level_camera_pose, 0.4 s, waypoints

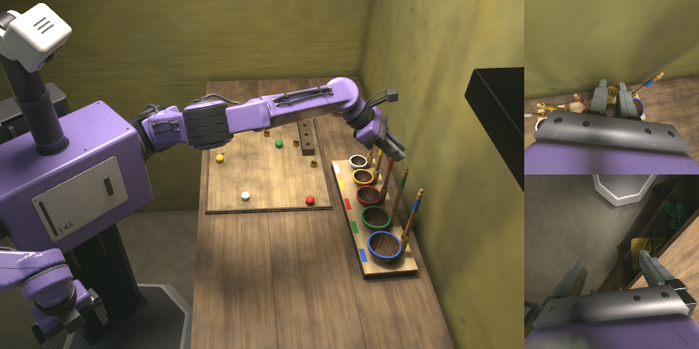R -369 876 442, 0 100 0, 73 0 68, 94. L 334 770 862, 74 65 -20, -26 0 -97, 20. Base. Camera 1058, 0 70 71, 100 0 0
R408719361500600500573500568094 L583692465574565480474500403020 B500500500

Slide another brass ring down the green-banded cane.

L589721461574564481475500403000
